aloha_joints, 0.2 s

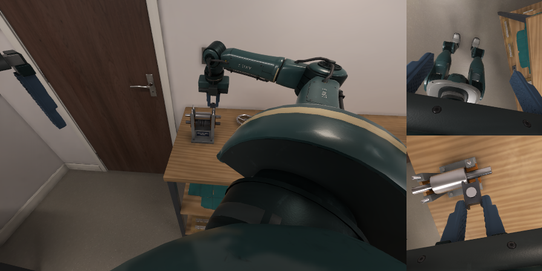R joints 67 91 -63 97 -102 89 67, 388 -571 236, 12 -21 -97, -88 -48 0, 24. L joints 129 9 -90 88 -52 97 -99, 351 -32 445, 0 0 -100, 0 -100 0, 110. Torso joints 495. Base. Head -54 41. Camera 78 -68 570, 44 -61 -66, -81 -58 0
[2.251, 0.160, -1.572, 1.538, -0.900, 1.690, -1.722, 1.00, 1.177, 1.589, -1.095, 1.692, -1.775, 1.555, 1.168, 0.21, 0.495, 0.000, 0.000, 0.000, -0.947, 0.722]

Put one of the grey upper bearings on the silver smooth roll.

[2.251, 0.161, -1.572, 1.538, -0.900, 1.690, -1.722, 1.00, 1.160, 1.451, -1.090, 1.736, -2.045, 1.529, 1.312, 0.08, 0.495, 0.000, 0.000, 0.000, -0.946, 0.721]
